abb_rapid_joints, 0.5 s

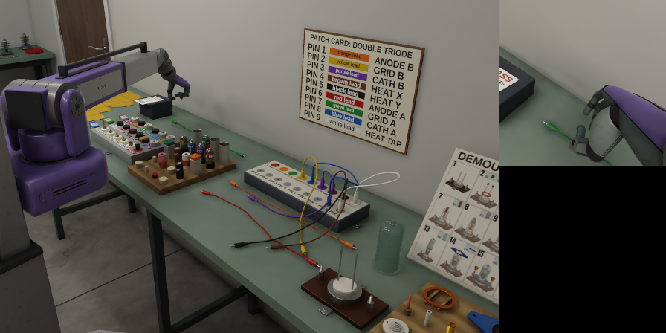R joints -27 87 266 -19 -58 47, 816 362 116, -4 13 -99, 98 -20 -6, 7, tips 17 29 104, 18 66 105, 6 36 87, -9 32 78, -18 32 70. Torso joints 714. Base. Camera -468 -1060 708, 71 56 -43, 63 -78 1
MoveAbsJ [-27.5,86.7,265.6,-19.0,-57.7,47.5], vmax, fine, tool0;
g_MoveTo 7.2;
Set_thumb [17.5,29.1,103.6];
Set_index [18.0,66.3,105.0];
Set_middle [6.2,36.3,87.2];
Set_ring [-8.7,31.6,78.3];
Set_little [-18.2,32.2,70.2];
Set_torso [714.1];
Set_base [0.0,0.0,0.0];

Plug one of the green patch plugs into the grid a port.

MoveAbsJ [-29.4,79.9,295.3,-21.5,-50.9,52.4], vmax, fine, tool0;
Set_thumb [17.5,29.0,103.6];
Set_index [17.6,65.9,105.2];
Set_middle [6.2,36.1,87.2];
Set_ring [-8.6,31.1,77.4];
Set_little [-17.8,32.7,70.5];
Set_base [0.1,0.1,0.0];
